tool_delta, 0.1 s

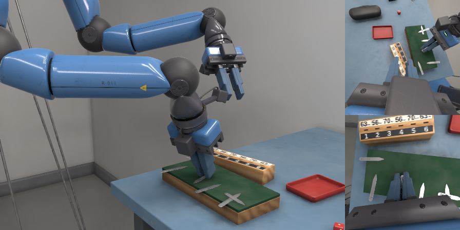R 68 300 731, 26 91 33, 78 0 -62, 8. L 143 166 871, 18 73 -66, -97 0 -26, 20. Camera 1197, 0 24 97, 100 1 0

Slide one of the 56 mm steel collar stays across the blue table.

R485495494492500517492 L500500500
